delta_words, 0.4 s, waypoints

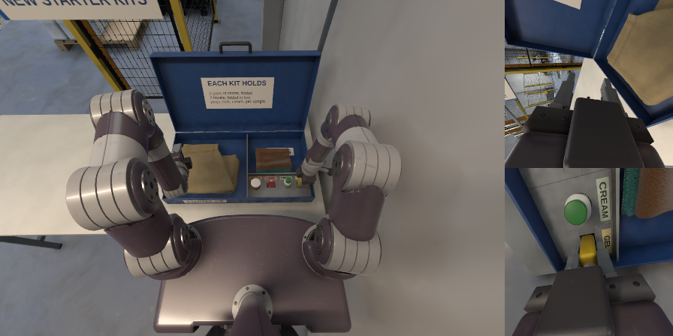R 238 875 388, 0 100 -1, -1 1 100, 30. L -284 676 423, -22 49 84, 12 87 -48, 51. Base. Head 0 62. Camera 1745, 0 88 47, 100 0 0

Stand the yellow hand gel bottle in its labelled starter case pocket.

R down 4 cw 1 close 8 L away 1 tipaway 0 B500500500
